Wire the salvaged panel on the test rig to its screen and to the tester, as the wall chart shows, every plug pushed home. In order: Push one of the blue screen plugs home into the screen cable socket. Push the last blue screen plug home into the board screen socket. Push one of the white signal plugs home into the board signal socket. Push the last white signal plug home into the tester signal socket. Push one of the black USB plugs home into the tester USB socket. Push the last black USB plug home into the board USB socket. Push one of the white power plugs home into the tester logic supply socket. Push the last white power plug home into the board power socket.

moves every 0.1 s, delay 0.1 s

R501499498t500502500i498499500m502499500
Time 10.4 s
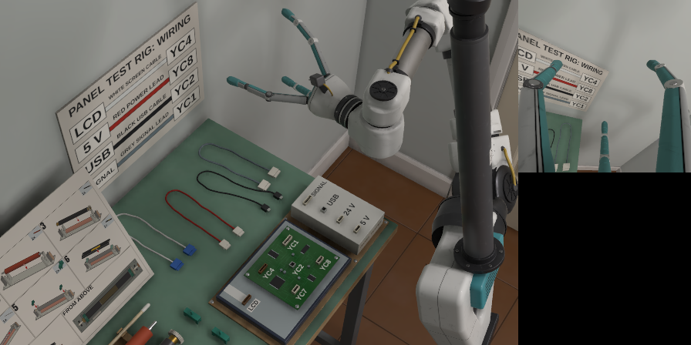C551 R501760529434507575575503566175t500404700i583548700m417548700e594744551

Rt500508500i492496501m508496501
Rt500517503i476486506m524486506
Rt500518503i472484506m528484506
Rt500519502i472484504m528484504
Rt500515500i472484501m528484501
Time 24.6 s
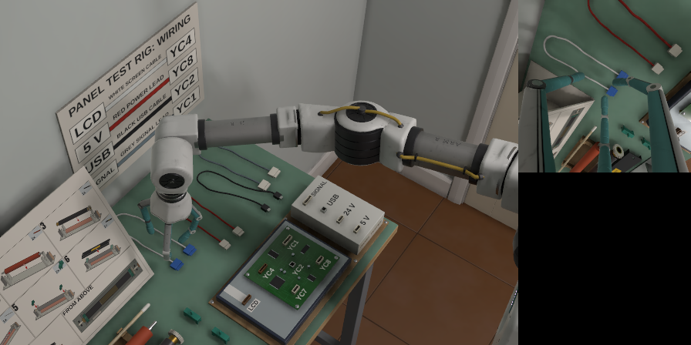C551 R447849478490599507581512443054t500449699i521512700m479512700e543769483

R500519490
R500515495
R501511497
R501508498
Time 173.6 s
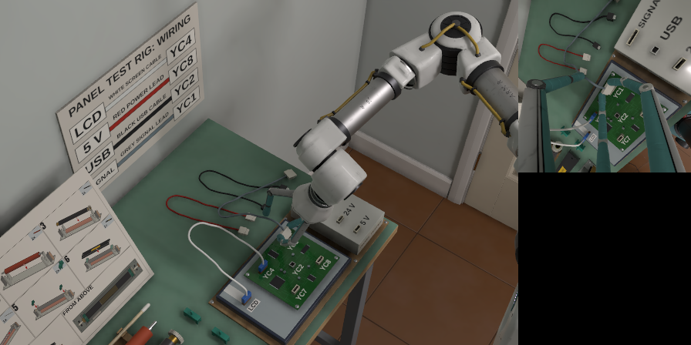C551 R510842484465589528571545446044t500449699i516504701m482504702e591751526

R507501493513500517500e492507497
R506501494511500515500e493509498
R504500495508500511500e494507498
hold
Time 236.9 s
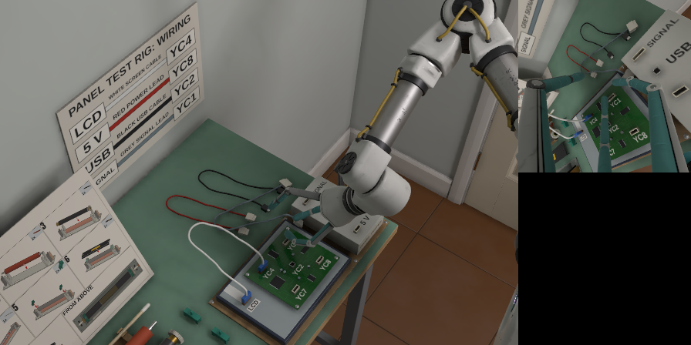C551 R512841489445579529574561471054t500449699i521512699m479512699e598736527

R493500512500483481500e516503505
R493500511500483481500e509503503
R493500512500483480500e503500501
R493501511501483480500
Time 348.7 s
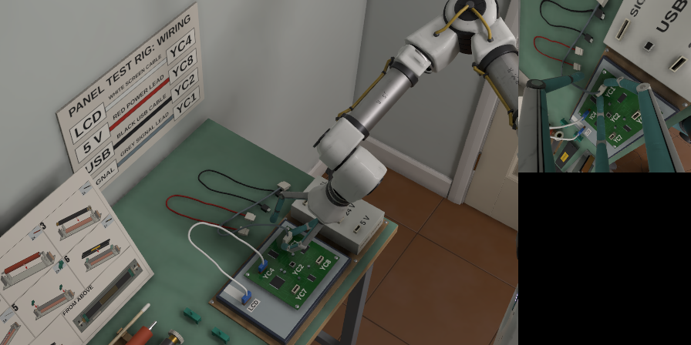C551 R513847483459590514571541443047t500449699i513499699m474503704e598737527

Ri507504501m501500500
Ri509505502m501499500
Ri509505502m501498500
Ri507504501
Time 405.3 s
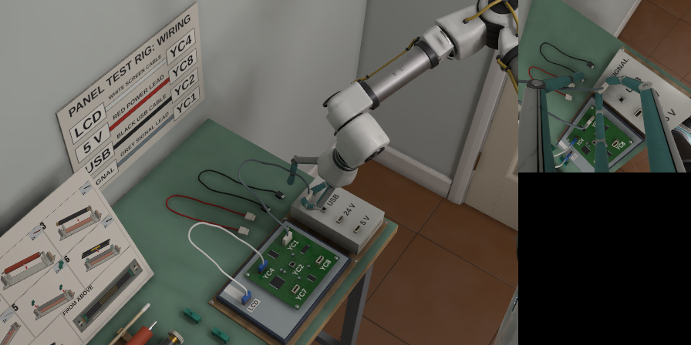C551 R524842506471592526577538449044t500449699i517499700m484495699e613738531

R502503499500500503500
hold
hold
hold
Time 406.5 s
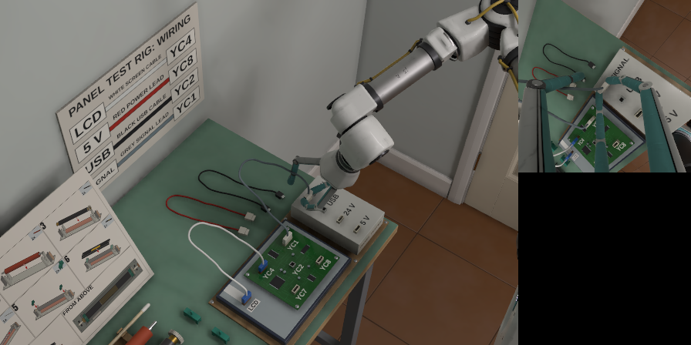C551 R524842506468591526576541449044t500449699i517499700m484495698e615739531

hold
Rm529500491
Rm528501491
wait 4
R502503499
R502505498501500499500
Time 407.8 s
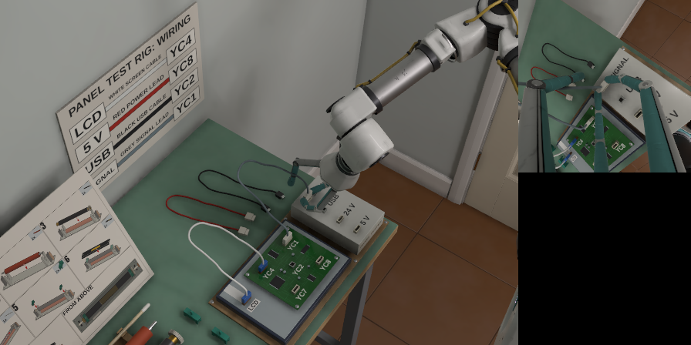C551 R525843505469591527576541450045t500449699i518495699m485492696e613739531

hold
hold
R502506499
R502507498
R503509498
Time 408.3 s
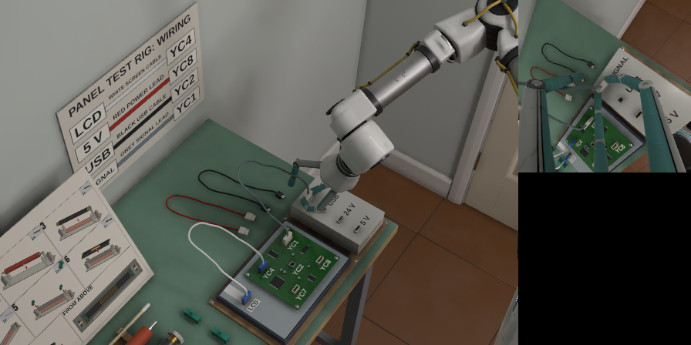C551 R525843505469591528576542450045t500449699i519495699m486491696e613739531

R503509498
Re499501500
hold
R502507499
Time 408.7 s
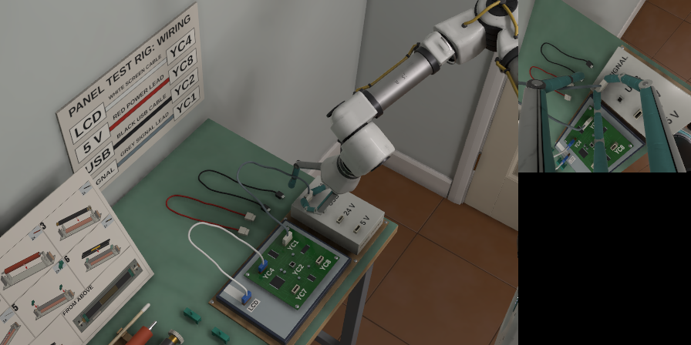C551 R525844505468591528576542450046t500449699i519494698m487489694e613739531

hold
R502506499
hold
hold
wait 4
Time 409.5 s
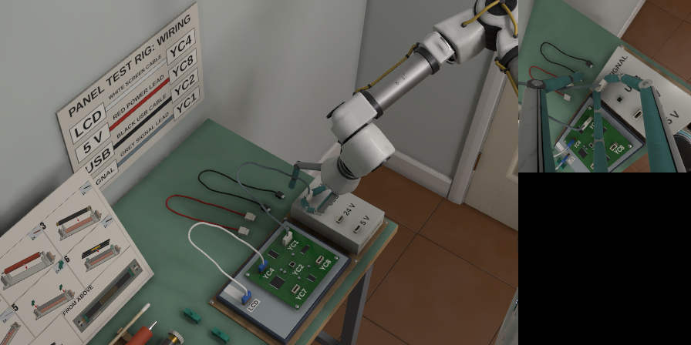C551 R525844505468591528576542450046t500449699i520494698m487489694e612739531

R501506498501501497500
R501507497503501496500
R500507496505501494500
R500508496506501494500
R501508497505500495500
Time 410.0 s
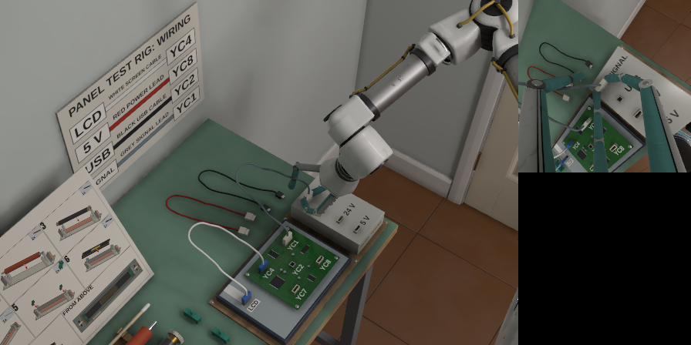C551 R525845504471591531577541451047t500449699i521494699m489488693e607738530

R502508498
R502508499
hold
hold
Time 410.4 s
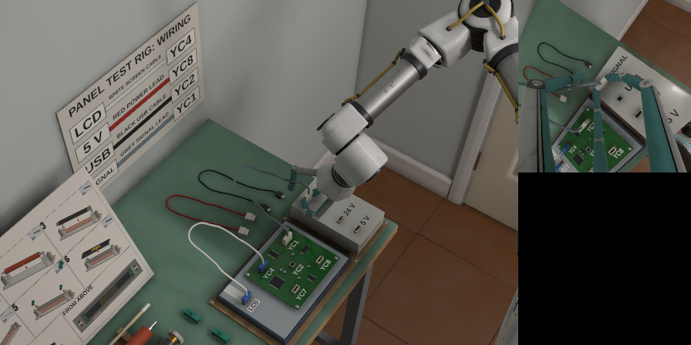C551 R525845504473590535578541453048t500449699i522494699m490487692e604738529

hold
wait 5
R502506501497501500500
R503505501495501502500
R503505501493501503500
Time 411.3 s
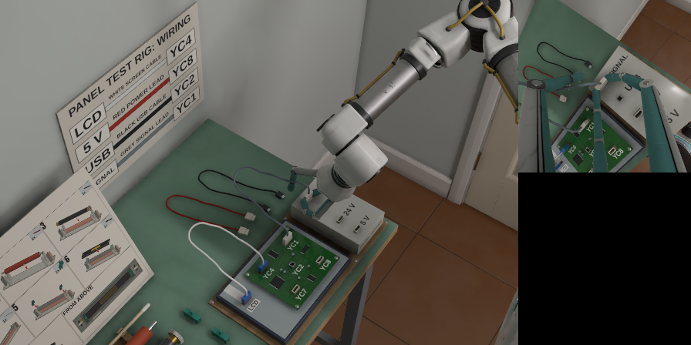C551 R525845504473590534578541453048t500449699i522495699m491486692e606738529

R503504501492501504500
R503505501492500504500
R503505501493500504500
R503505500494500503500
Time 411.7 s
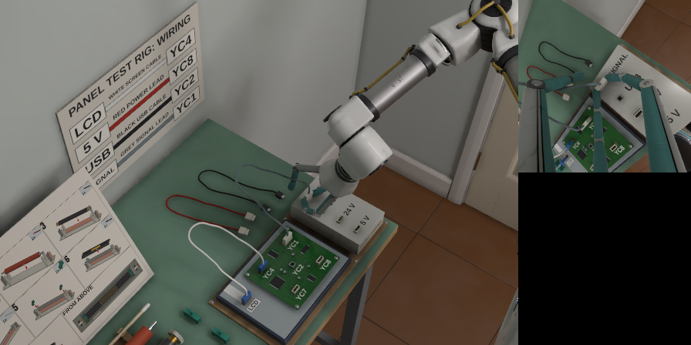C551 R525845504469591527576541450047t500449699i522495699m490487692e613740531

hold
hold
hold
hold
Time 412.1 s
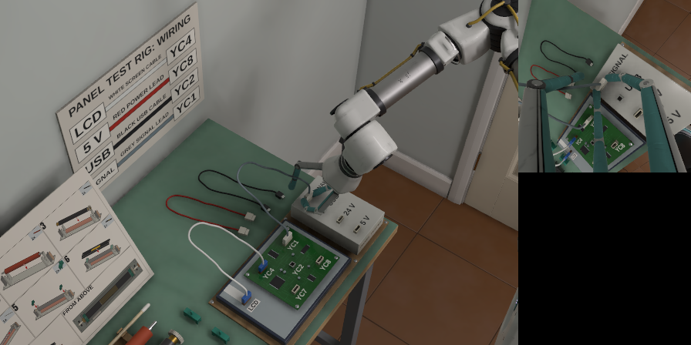C551 R525845504466591524575542449047t500449699i522495699m490487693e616741532

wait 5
R501504499
R500502499
R500500500
R500499500
R500500500
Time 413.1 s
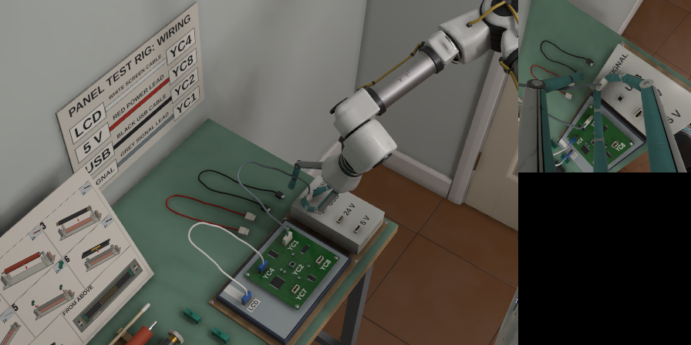C551 R525844504466591524575541448046t500449699i521496699m490488694e616740532

hold
hold
hold
Ri481508500m525507491
Ri475510499m530506489
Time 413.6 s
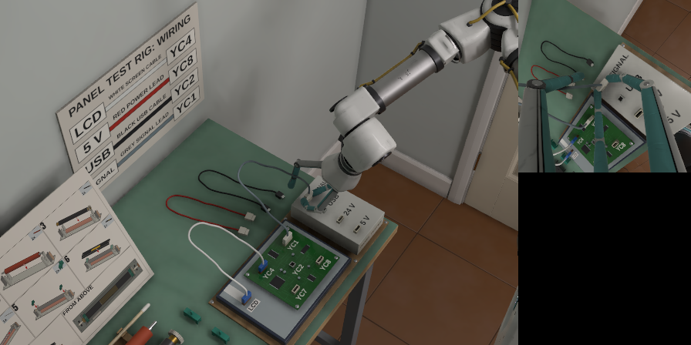C551 R524844505466591524575541448046t500449699i522498700m490490694e616740532

R501502499i474508498
Ri472502495m526504491
Ri470499494m525504492
Ri470499493m524505492
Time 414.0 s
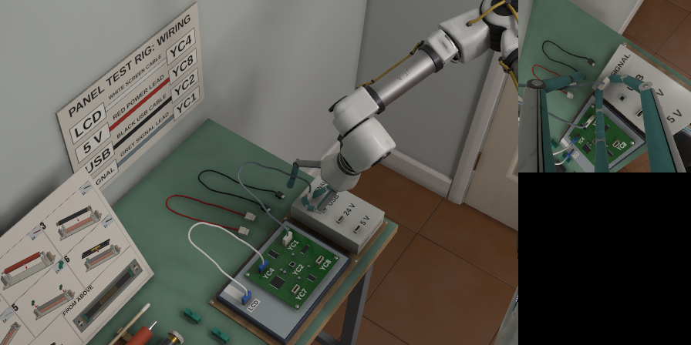C551 R524844504466591524575541449044t500449699i522502704m492491693e616740532

hold
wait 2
R502505499501501498500
R501506499503501497500
R500507498505501496500e480496496
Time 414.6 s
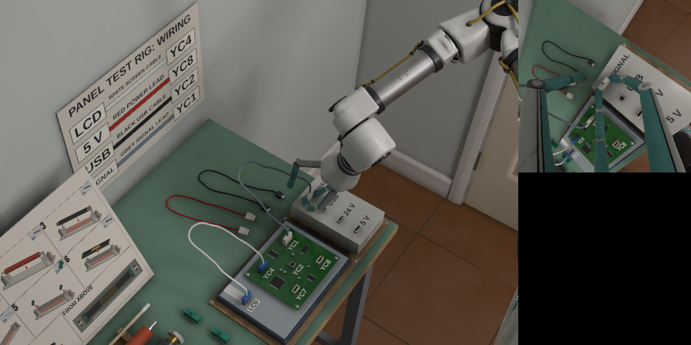C551 R524844504467591525575541449045t500449699i522502704m492491692e614740531

R500507498505501496500
R500507499504501496500
hold
hold
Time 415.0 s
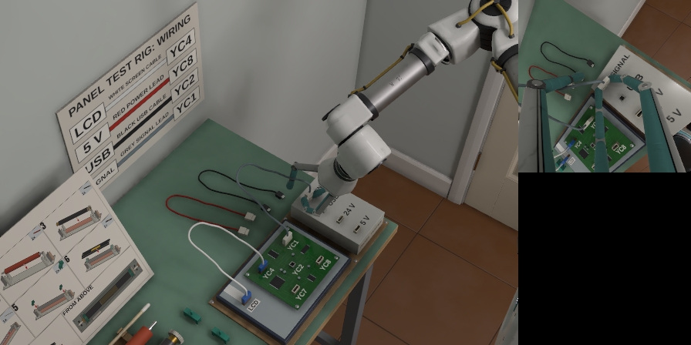C551 R524844504470591530577541451045t500449699i523502704m494490691e609738530

hold
hold
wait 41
R501506501499500500500
hold
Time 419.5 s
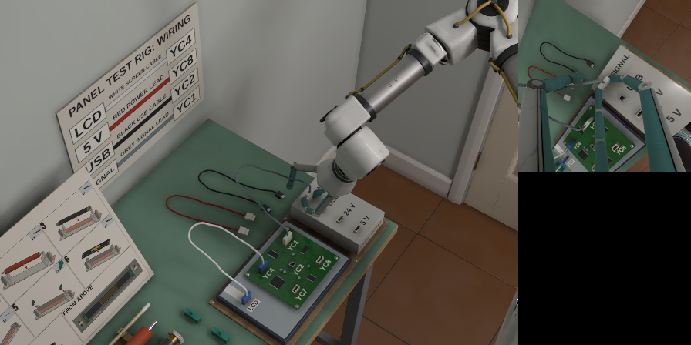C551 R524844504471591530577541451045t500449699i523502704m494490691e608738530

hold
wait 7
R502505502498501500500
R503505504497501501500
hold
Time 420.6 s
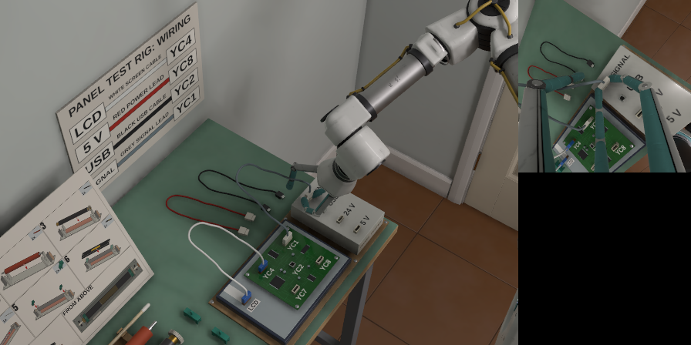C551 R524844504470591530577541451045t500449699i523502704m493490691e609738530

hold
hold
hold
Ri477498493m521511500
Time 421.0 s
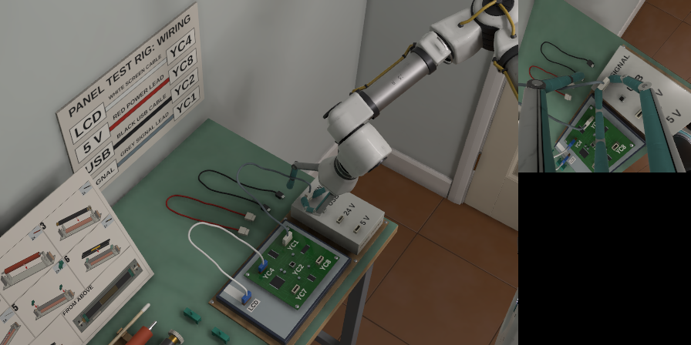C551 R524844504469591528576541450045t500449699i522502704m492490691e611738531

Ri476497492m522511501
Ri476497493m521511502
Rm523510500
Rm529507494
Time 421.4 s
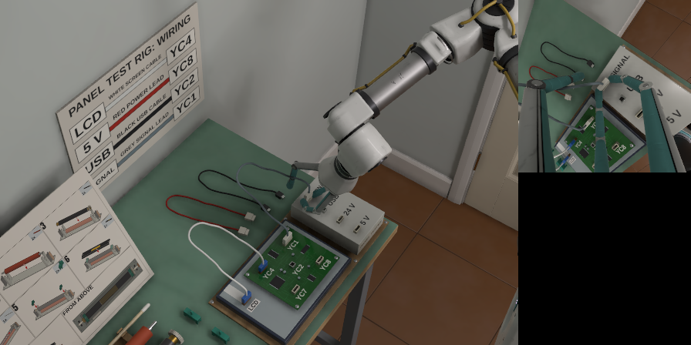C551 R524844505469591528576541450045t500449699i522502703m490491697e611738531

Ri477498493m534504488
Rm534504487
Rm534504487
Rm534504487
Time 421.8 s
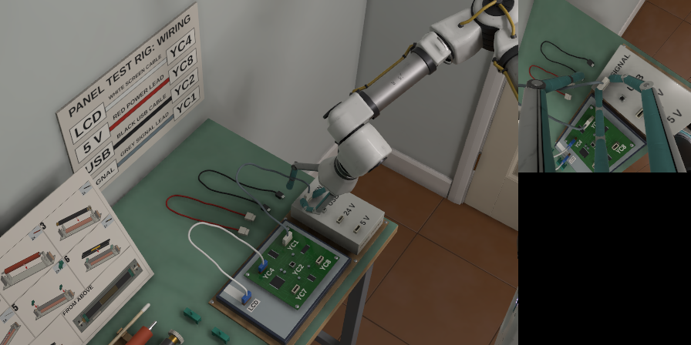C551 R524844504469591528577541450045t500449699i524502702m493490696e611739531

Ri476498493m534504486
hold
R503504504i476498493m533504486
Ri476498493m533504486
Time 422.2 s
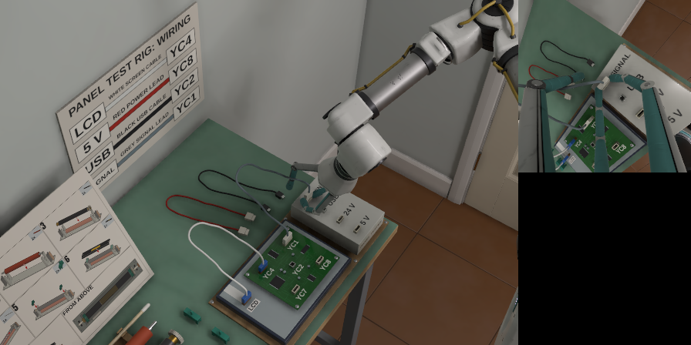C551 R524844504469591528577541451046t500449699i524502702m494490694e611739531

hold
Ri477498493m533504486
R504504504500497499500
R504504503500493500500m533504486
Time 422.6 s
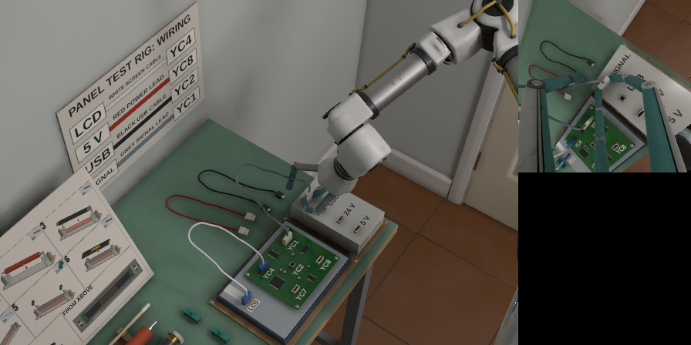C551 R524844504469591527577541451046t500449699i524502702m496488692e611739531

R505505503499490499500
R505506503499489499500m529506491e518510504
R505507502499491499500m525508495e517512504
R505508502e512514503
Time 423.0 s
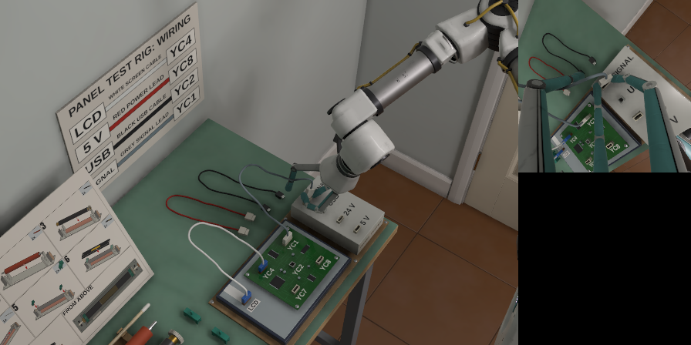C551 R524844504466591524582541460050t500449699i524504701m502482687e616740532

Re507511502
R503508502
R503508502499500499500
hold
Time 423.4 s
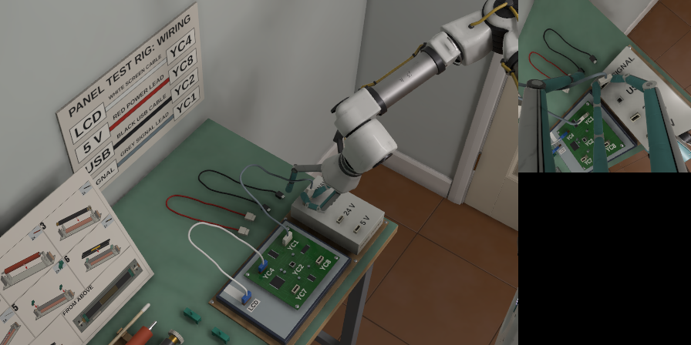C551 R524845504465591523583541463051t500449699i524503701m503480688e617742532

hold
Rm498524507
Rm492528510
Rm487531511
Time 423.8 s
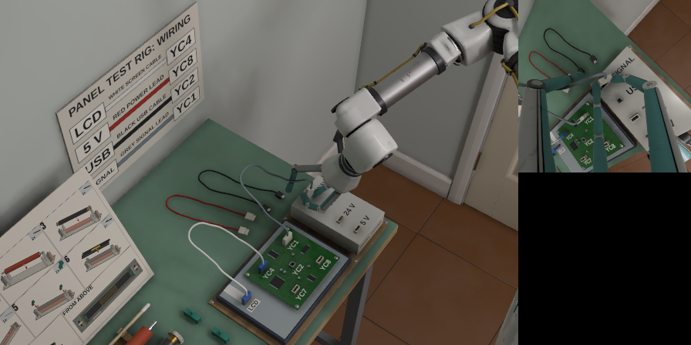C551 R524845504465591523583541463046t500449699i522503700m494486692e617742532

Rm494527508
Rm507520504
Ri481497494m517514501
Ri480497494m525509498
